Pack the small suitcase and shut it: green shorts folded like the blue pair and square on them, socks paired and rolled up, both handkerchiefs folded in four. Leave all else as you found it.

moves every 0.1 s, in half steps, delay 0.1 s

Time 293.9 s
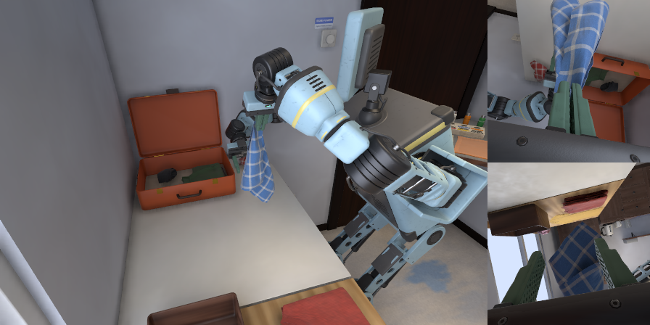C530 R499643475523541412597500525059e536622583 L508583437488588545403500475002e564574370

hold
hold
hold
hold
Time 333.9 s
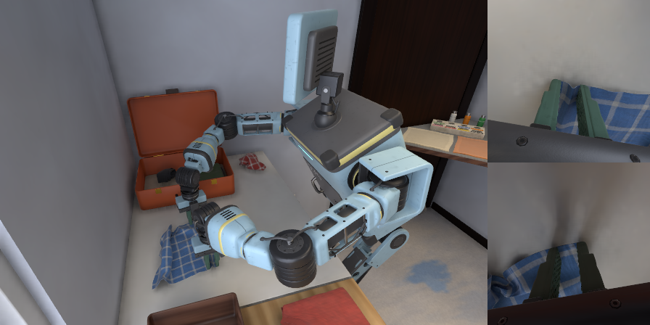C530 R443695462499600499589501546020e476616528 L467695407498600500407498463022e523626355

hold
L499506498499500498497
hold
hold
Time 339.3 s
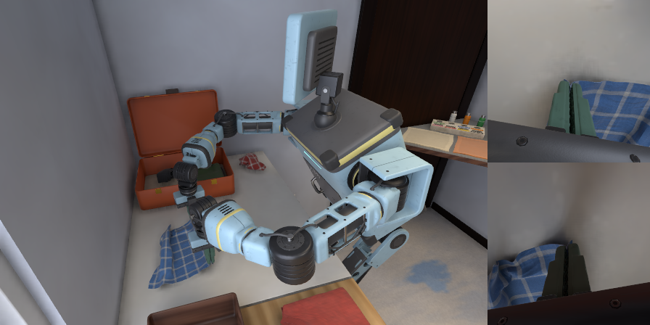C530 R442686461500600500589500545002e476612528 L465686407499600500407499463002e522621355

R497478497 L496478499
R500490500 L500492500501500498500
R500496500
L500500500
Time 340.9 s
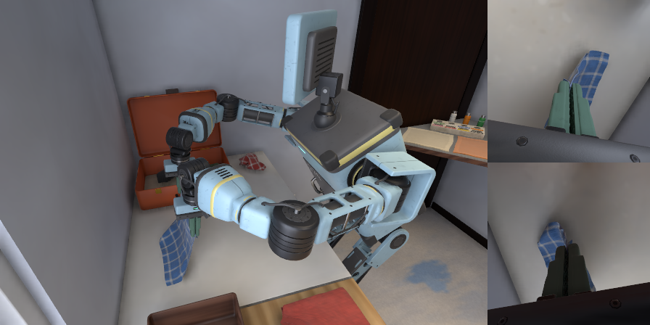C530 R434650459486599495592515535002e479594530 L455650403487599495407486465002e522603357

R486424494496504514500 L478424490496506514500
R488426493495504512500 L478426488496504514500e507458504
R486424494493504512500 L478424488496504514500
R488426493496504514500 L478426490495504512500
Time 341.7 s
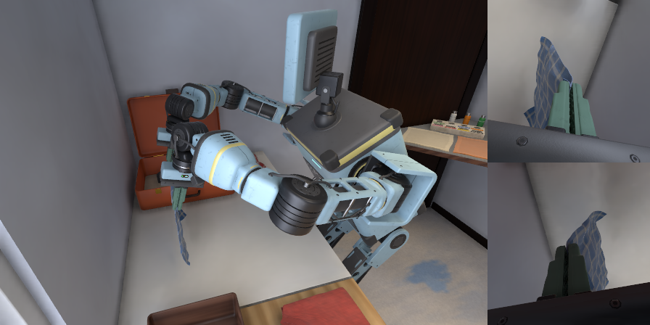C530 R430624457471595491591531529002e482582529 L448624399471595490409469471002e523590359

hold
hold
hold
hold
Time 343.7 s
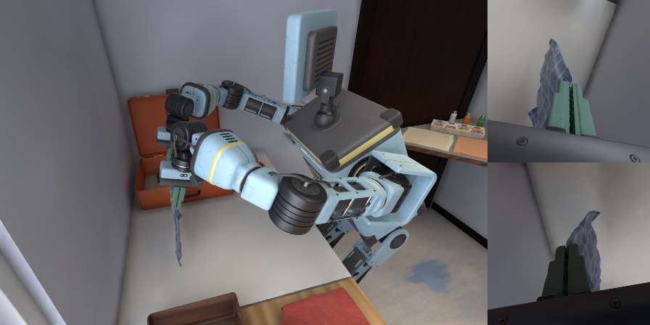C530 R430624456471595491591531529002e482582529 L447624399471595490409469471002e523590359

hold
hold
hold
hold
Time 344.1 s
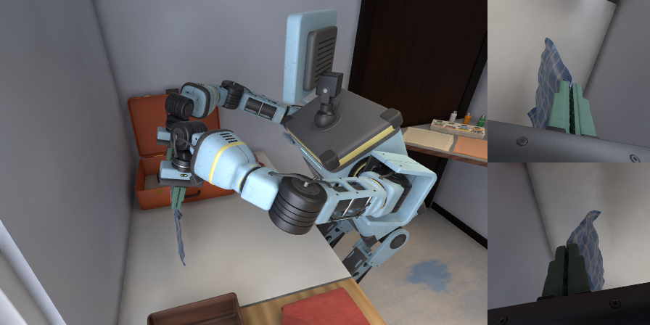C530 R430624456471595491591531529002e482582529 L447624399471595490409469471002e523590359

hold
hold
hold
hold
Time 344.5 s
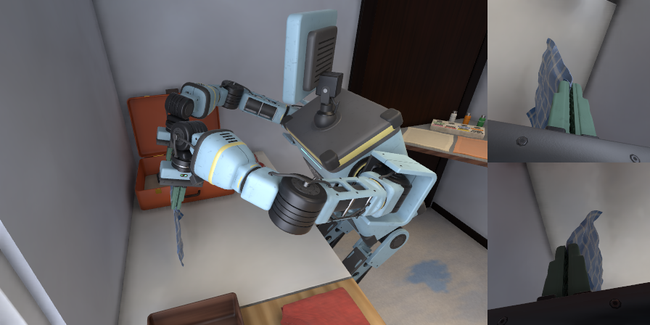C530 R430624456471595491591531529002e482582529 L447624399471595490409469471002e523590359

hold
hold
hold
hold
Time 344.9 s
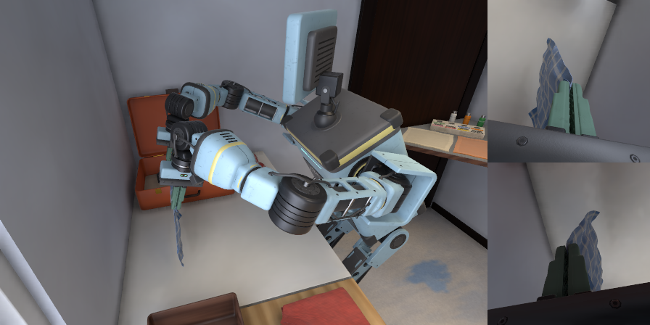C530 R430624456471595491591531529002e482582529 L447624399471595490409469471002e523590359

hold
hold
hold
hold
R489510499499500502500 L489510497501502502500
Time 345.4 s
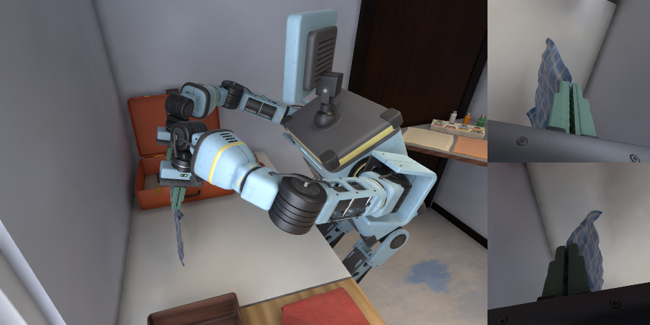C530 R430624456471595491591531529002e482582529 L447624399471595490409469471002e523590359

R482522497499502504500 L477522494499502504500
R484542496499502504500 L479542494499502504500
R497554497499502502500 L493554498499504502500
R518556503500504500500 L513556502
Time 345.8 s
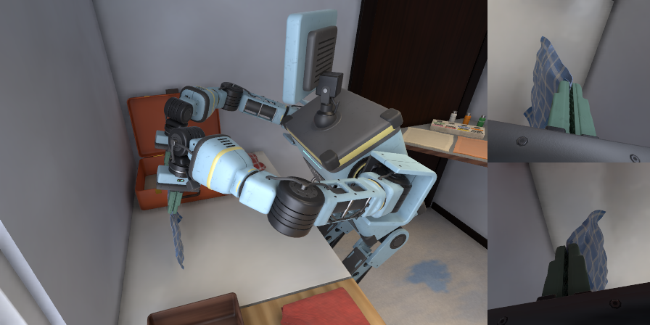C530 R427630456468594490590533527002e481586529 L444630398469594491410467473002e522594358

R536548508e499510525 L531548507499502498500
R546542513501502498500e502504529 L543540510501502498500e515514473
R550536512501502496500e502504527 L547538511501502498500e519510473
R553534511501502496500e504502526 L549534510501502496500
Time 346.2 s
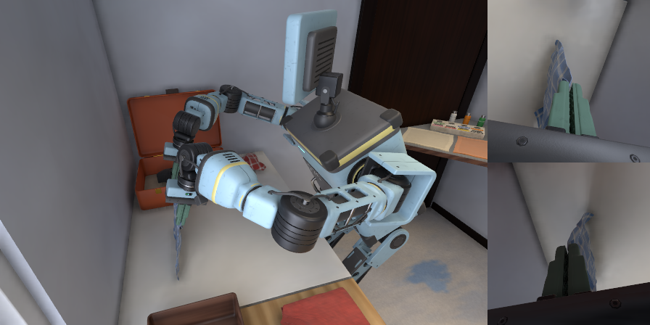C530 R435641458469595491591532526002e481588535 L451640400469595491409468474002e525598352

R556532512501502496500 L552532511503502495500
R559528515503502495500 L556528512503500495500
R560522513503500495500 L557520514501500496500
R560520513500500494500 L558520514500502494500
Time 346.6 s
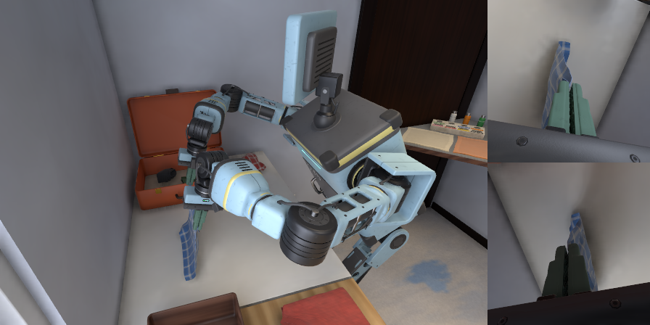C530 R447647460472596493592529525002e482589540 L463647402472596493408471475002e529601348

R558520514500502494500 L558520512500502494500
R559522515503502495500 L558522514501502496500e514502483
R561522515503500495500 L558524514503500495500
R558524514501500496500e504498513 L557524514502500493500
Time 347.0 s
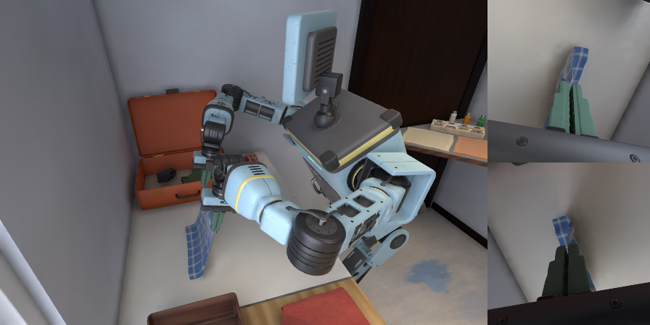C530 R460651463475597494593526525002e482590544 L476651405475597493407474476002e532602344

R556528512501500496500 L557528514
R556530512502500493500 L557530514501500496500
R557532514 L556532512502500493500
R557532514501500496500 L554532513
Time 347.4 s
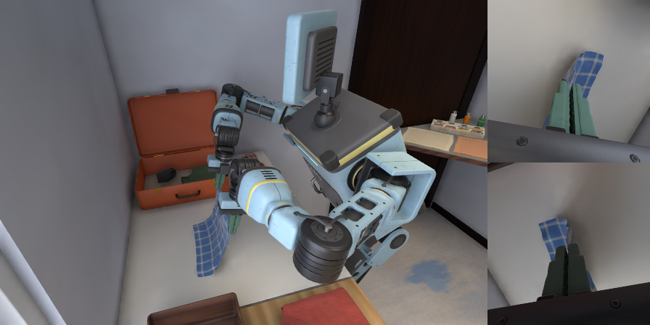C530 R473657466479598494594522525002e482591546 L488657408478598494406478475002e533605341

R554532513501500496500 L554534513501500496500
R552534513502500493500e498508499 L554536513500500494500
R552536511502500493500e496510495 L552536513502500493500
R552538511501500496500e494514495 L550538514e500514500
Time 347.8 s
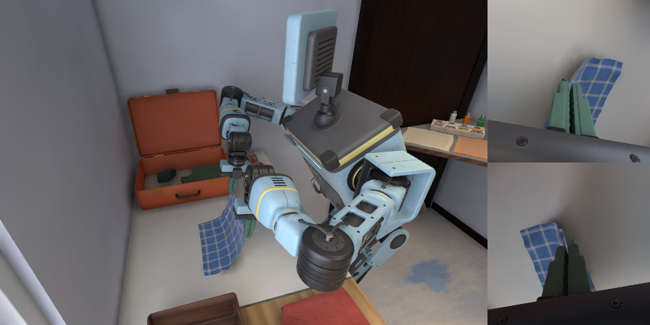C530 R485664469482598495595518525002e482593546 L500664411482598495405482475002e534609340

R550540514501500498500e494520494 L550540512501500496500
R548540513501500496500e494516494 L548540513
R545542511e494520487 L548542513501500496500
R536534510501500498500 L536534510
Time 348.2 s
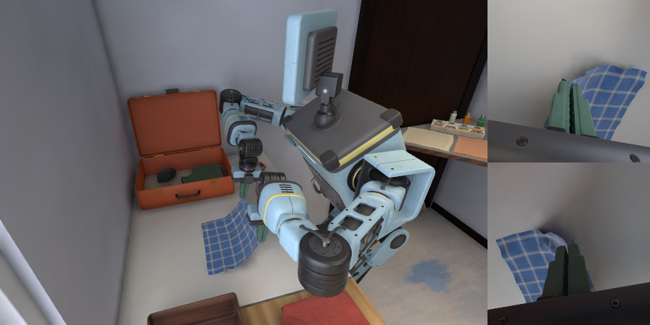C530 R496673472485599496596515525002e480597544 L511673413485599496404484475002e534614340

R525526507501500498500 L525526507
R514514504 L514512504501502498500
hold
L498500501500500500500
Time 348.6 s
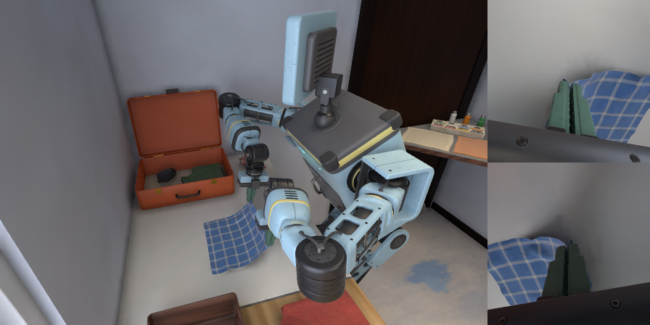C530 R500678473486599496596514525002e480600543 L515677415487599497404486475002e534616340

hold
hold
hold
R491490497501500498500 L493490496501500496500
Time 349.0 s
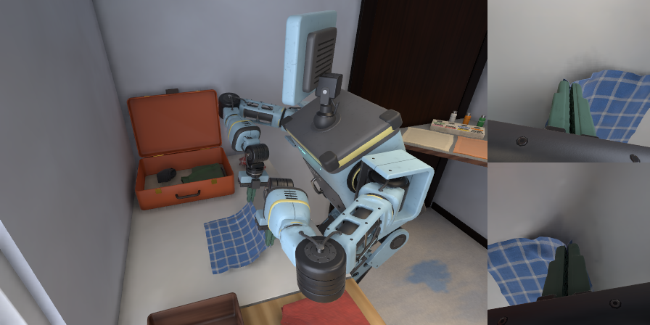C530 R500678473487599496596514525002e480600543 L515678415486599497404486475002e533616341

R481480493502500493500 L483480493502500493500
R469478488501500489500 L470478490503500491500
R460484485502500487500 L459484488503500489500
R453492483504500486500 L452492485504500486500
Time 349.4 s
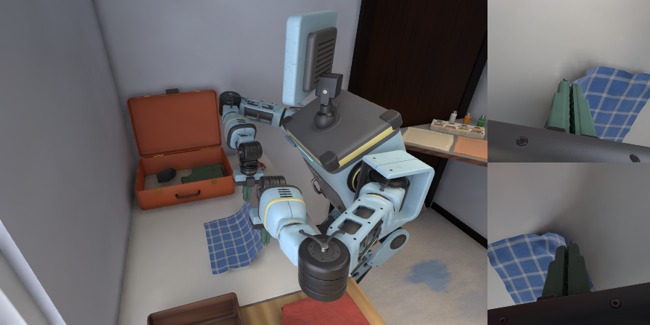C530 R494674471493600498597507525002e480598545 L509674413493600498403493475002e534614340

R451500484504500486500 L451500484504500484500e497496503
R451504484504500484500 L451504484504500484500e494498506
R451506484504500484500 L451504484504500486500e489502512
R452510485504500486500 L452510485504500486500e487508512
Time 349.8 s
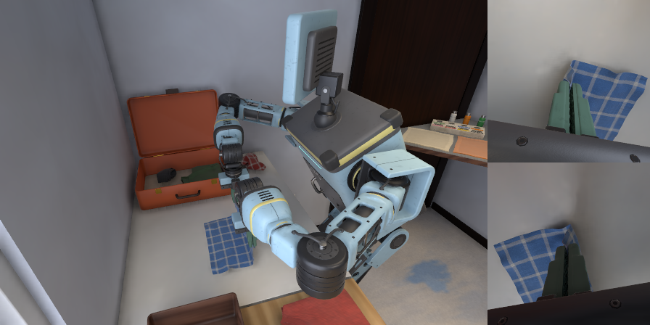C530 R484674467505600501597495525002e479601542 L498674409505600501403505475002e533614341

R454512485502500487500 L452512485504500486500
R456520486502500487500 L454518485504500486500
R457526488504500486500 L459526488505500488500
R460530487504500486500 L461532489503500489500
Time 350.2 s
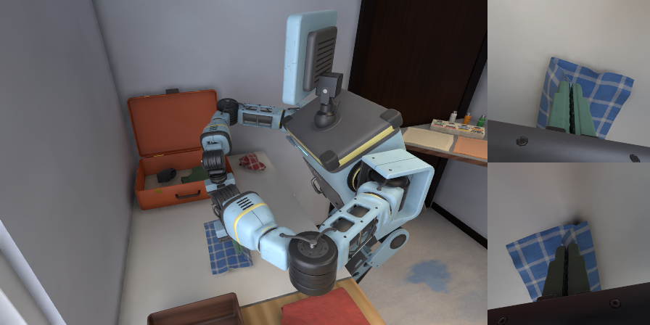C530 R474678464516599504596484525002e477606536 L488678406515599504404516475002e529617345

R462532486502500487500e493522462 L461534489502500487500
R465536490504500486500 L465536490504500484500
R468540491504500486500 L470538490504500486500
R477536492503500489500 L477536492503500489500
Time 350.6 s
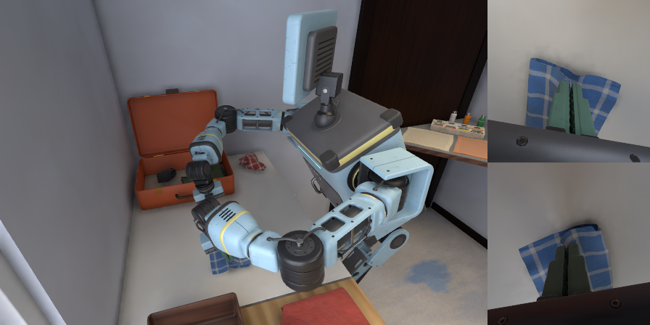C530 R466686462526596507593473524002e476612528 L481686404526596507407527476002e525622351

R486524496502500493500 L486524496502500493500
R496512499 L496512499
L498504501500500500500
hold
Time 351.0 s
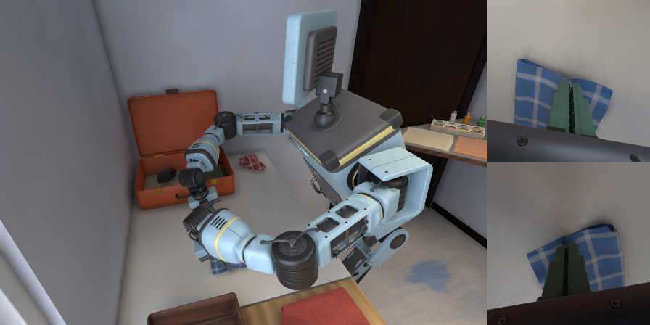C530 R464689461529595508592470524002e476615526 L479690404530595508408530476002e523625354

hold
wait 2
R500504500 L498504499
R502510499 L493508498
R502512501499500498500 L493510498
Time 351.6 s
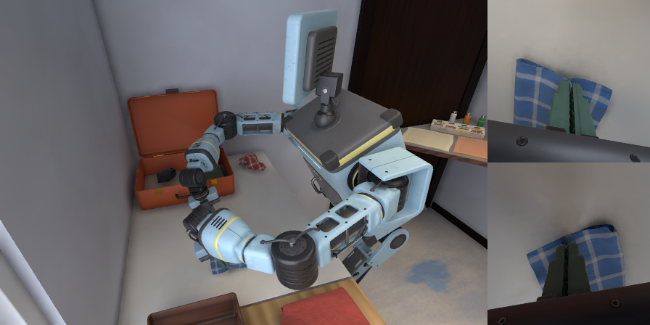C530 R464690461529595508592470524002e476615526 L479690403529595507408530476002e523625354

R502510501 L493510498
hold
hold
L500500500
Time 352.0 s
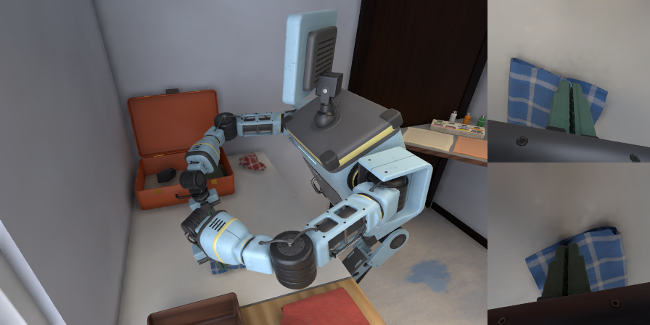C530 R465692462530595507592469524002e476616526 L478692403529595507408530476002e523626355

hold
R500500500500500500534 L500500500500500500534
hold
hold
hold
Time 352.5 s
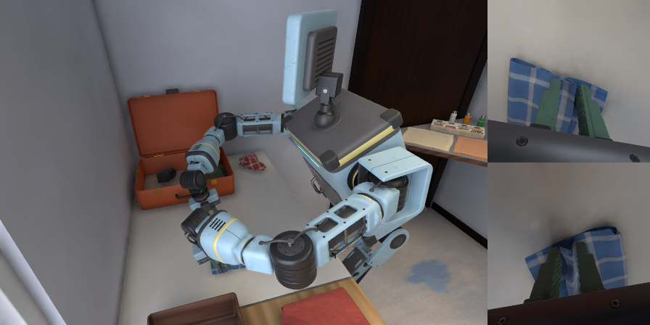C530 R465692462530595507592469524033e476616526 L478692403529595507408530476035e523626355

hold
hold
hold
hold
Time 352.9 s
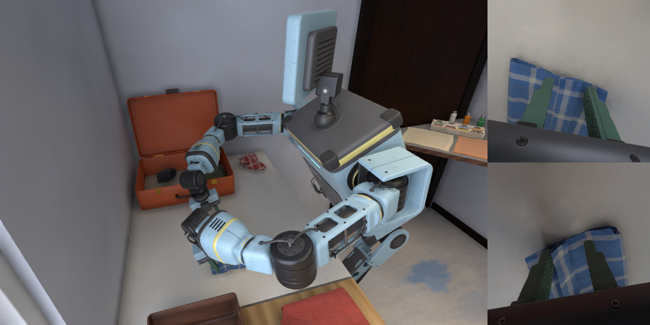C530 R465692462530595507592469524036e476616526 L478692403529595507408530476036e523626355

hold
R498500499500500506534 L498500501499500504534
R494500495498500513500 L496500499497500511500
R490500495495500518500 L494500500495500518500e508486485
R488500495494500523500 L492500500494500523500
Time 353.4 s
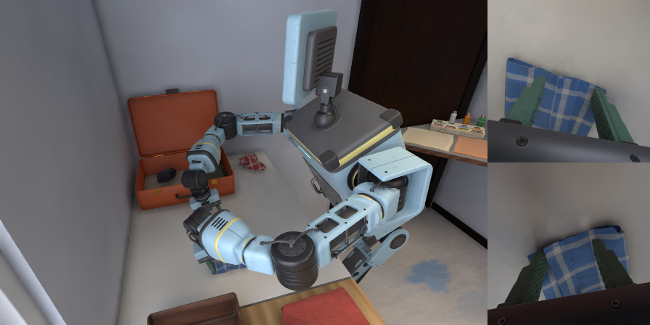C530 R464692461522597506594477525069e476615527 L477692403522597506406523476069e524624353

R486500494493500525500 L489500499493500525500
R486498494493500525500e501478510 L489500499493500525500
R486498494493500525500 L491500499495500525500
R488498493494500523500 L492500500494500523500
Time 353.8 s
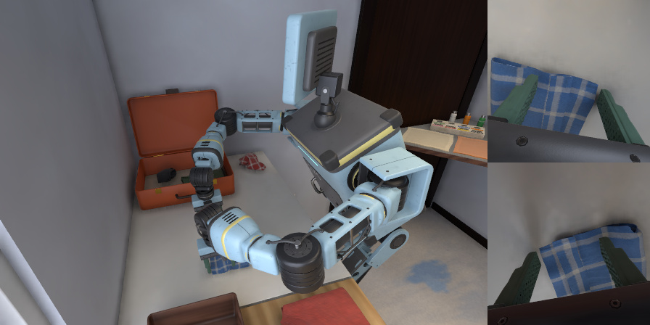C530 R461691460503600501597497525070e476611530 L475692403504600501403504475070e526622349

R490500495495500518500 L494500500495500518500
R491500497496500514500 L494498500496500514500
R496500499
hold
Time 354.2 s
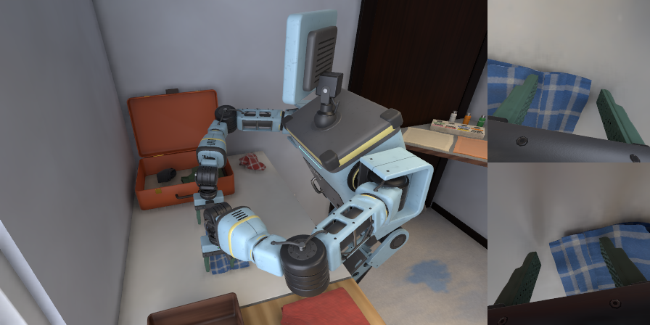C530 R459691459493600498596507525070e476610531 L473692403493600498403493475070e528622348

hold
R494500502 L499502498
R490500503 L499502496
R490504501 L499504496
R490508501 L499506498
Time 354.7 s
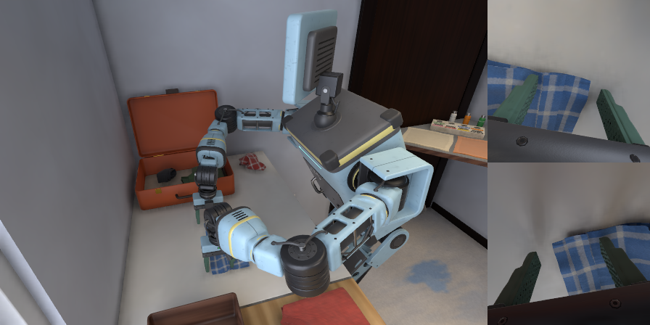C530 R458691459493600498597507525070e476610531 L473692403493600498403493475070e528622347

R494510502 L499508498
R498508501 L500508500
R500504500
L500502500
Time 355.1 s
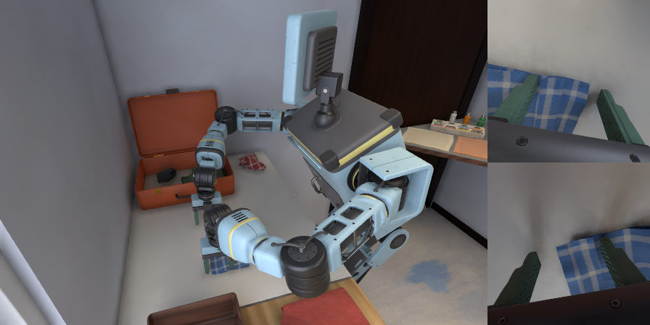C530 R457693459493600498597507525070e476611531 L473693402493600498403493475070e528623348

hold
hold
R496500499 L496500499
R493500498 L493500498
R491500497 L493500498
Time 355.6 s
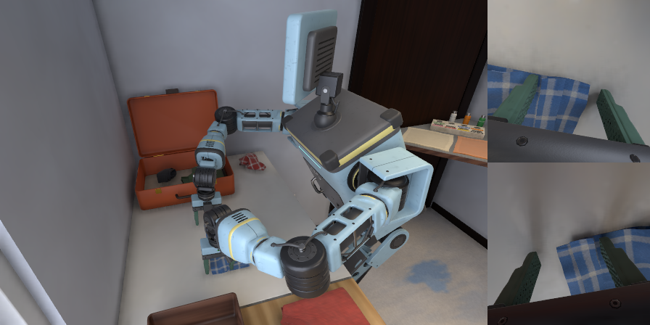C530 R456693459493600498597507525070e476611531 L473694402493600498403493475070e528623348

R491500499 L493500498
hold
L498498501
R499500498
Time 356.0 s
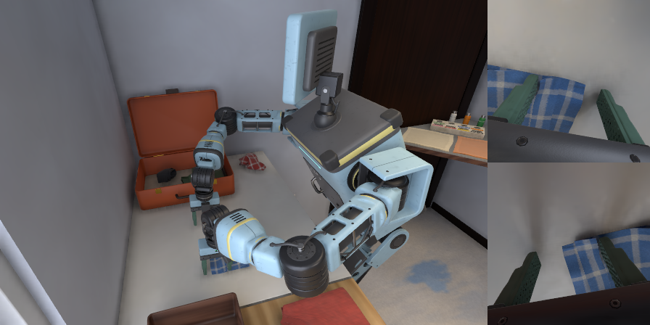C530 R455693459493600498597507525070e476612530 L471694402493600498403493475070e527623348

hold
hold
hold
R498498499 L498500501
R493498498 L496498499
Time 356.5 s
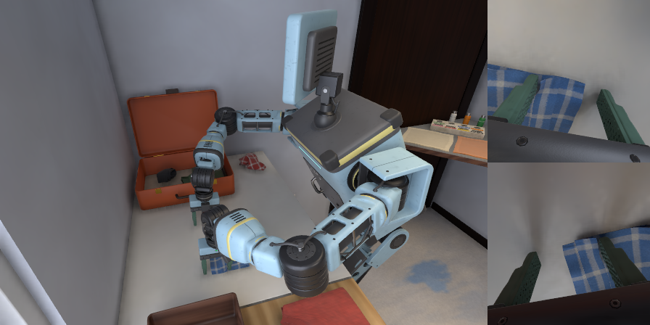C530 R454693459493600498597507525070e476612530 L471693402493600498403493475070e527623348

R491500499 L493498498
R491500499 L495496497
L498498499
hold
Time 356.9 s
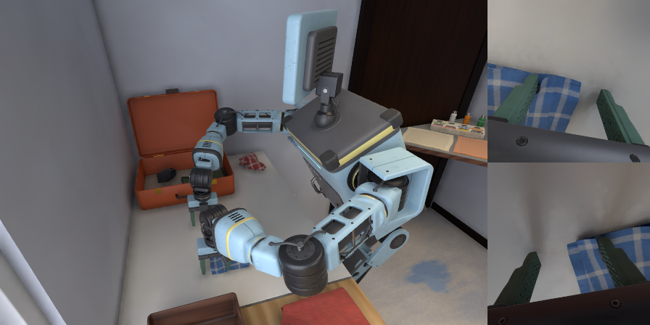C530 R453693458493600498597507525070e476612529 L470693401493600498403493475070e527623349

R500500500
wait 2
R498498501 L498498501
R498494499 L496496499
R498492499 L493494498
R498492499
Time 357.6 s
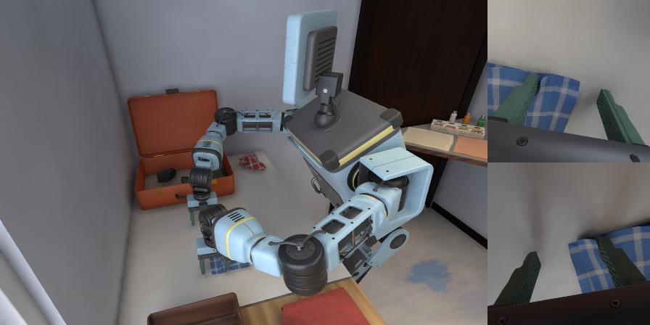C530 R453692458493600498597507525070e476612529 L470692401493600498403493475070e527623349

L498498499
L498498501
R501500502
hold
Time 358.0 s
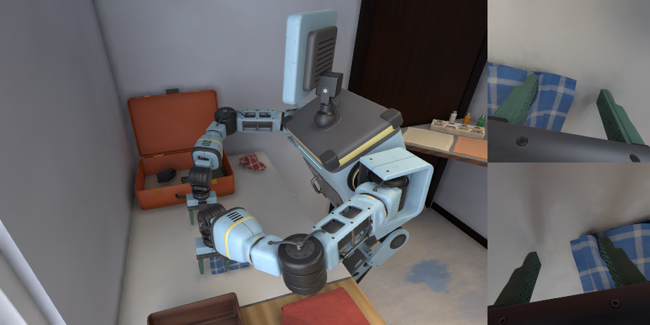C530 R452691458493600498597507525070e476611529 L469692401493600498403493475070e527622349

hold
R499498498
R498498499 L498498499
R496496499 L493496498
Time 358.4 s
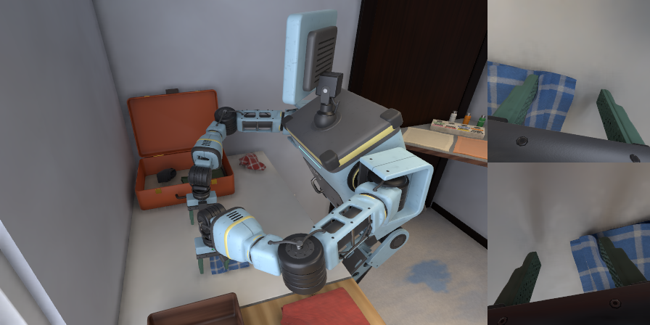C530 R452691458493600498597507525070e476611529 L469692401493600498403493475070e526622349

R496494499 L491496499
R496494499 L493496498
hold
R498500499
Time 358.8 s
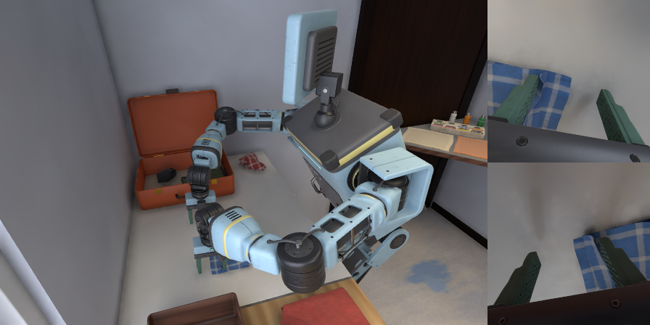C530 R451690458493600498597507525070e476611529 L467691401493600498403493475070e526622350

hold
R500500500
hold
R502500501500500500474 L502500501500500500474
R514502504 L514502504
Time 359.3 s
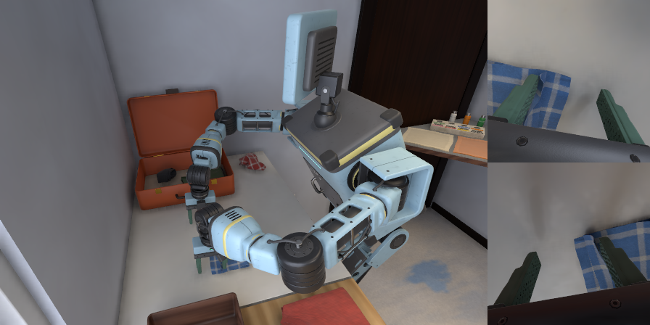C530 R451690458493600498597507525068e476611529 L468691401493600498403493475065e526622350

R525506507e501494510 L525504507
R520504504e500494508 L520502504
Re501496502 Le501492498
R500500500 L500500500
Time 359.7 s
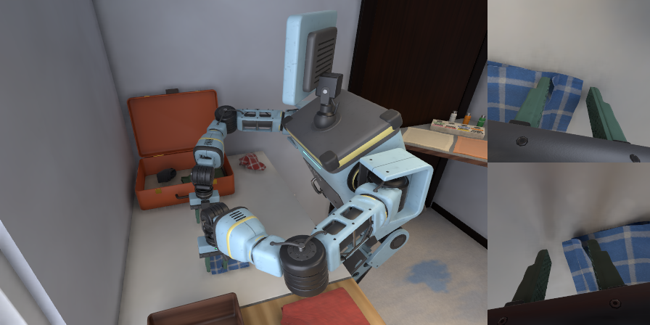C530 R455691459493600498597507525044e476610531 L471691402493600498403493475044e527622348

hold
hold
hold
hold
R509500501500500500476 L509500503500500500476
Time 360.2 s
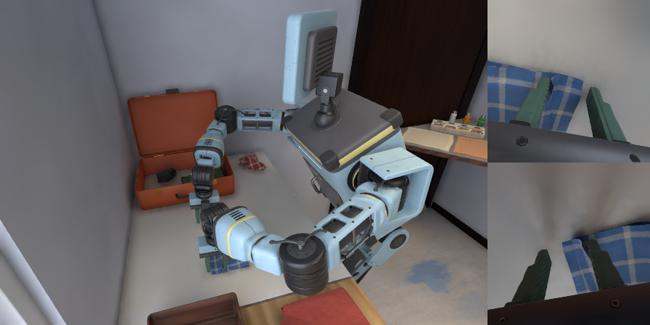C530 R455691459493600498597507525044e476610530 L471691402493600498403493475044e527621348

R516502505 L518502505
R514502504 L516502504
hold
R500500500
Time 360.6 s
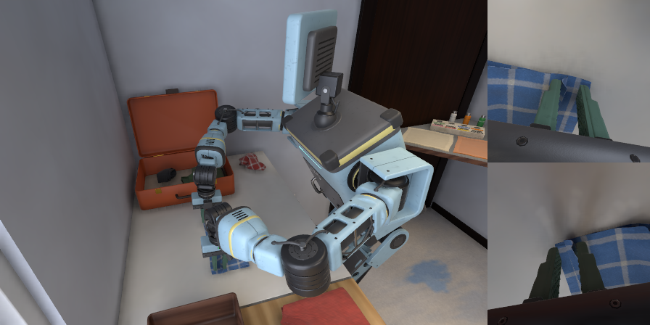C530 R457691459493600498597507525020e476610531 L474691403493600498403493475020e528622347

hold
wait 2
R500500500500500500480 L502500501500500500480
L504500501
R502502499
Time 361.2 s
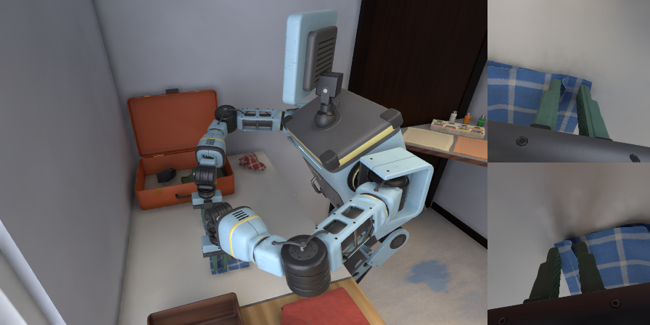C530 R457691459493600498597507525006e476610532 L474691403493600498403493475012e528622347

hold
hold
hold
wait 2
R498492501501500496500 L498492501501500496500
